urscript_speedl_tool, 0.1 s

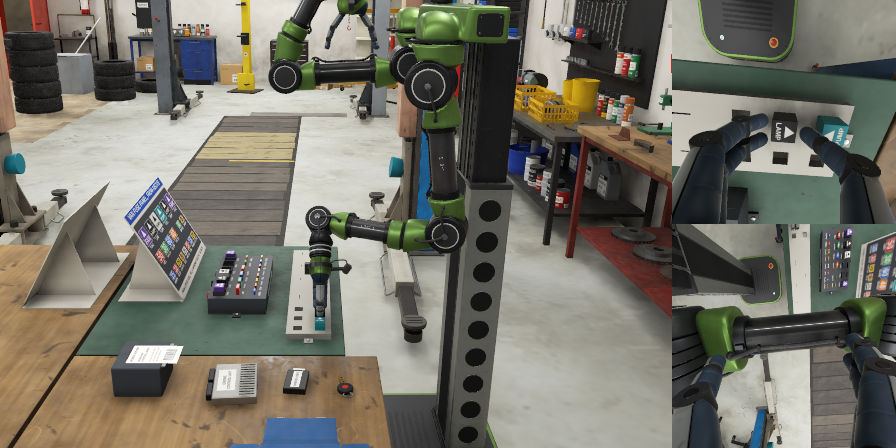R 50 147 2041, 0 100 0, -100 0 -2, 126, tips 0 -75 146, 12 74 147, -12 74 147. L -31 815 1608, 0 100 0, 2 0 -100, 34, tips 0 26 146, 12 -25 147, -12 -25 146. Base. Camera 1647, 1 33 94, 100 -2 0

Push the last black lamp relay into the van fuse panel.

speedl(in_tool([0.000, 0.000, 0.000, 0.00, 0.00, 0.00]), a=5) # right
rq_move(0) # right
set_thumb([0.000, 0.000, 0.000]) # right
set_index([0.000, 0.000, 0.000]) # right
set_middle([0.000, 0.000, 0.000]) # right
speedl(in_tool([0.000, 0.000, 0.000, 0.00, 0.00, 0.00]), a=5) # left
rq_move(205) # left
set_thumb([0.000, 0.000, 0.000]) # left
set_index([0.000, 0.000, 0.000]) # left
set_middle([0.000, 0.000, 0.000]) # left
set_base([0.000, 0.000, 0.00])
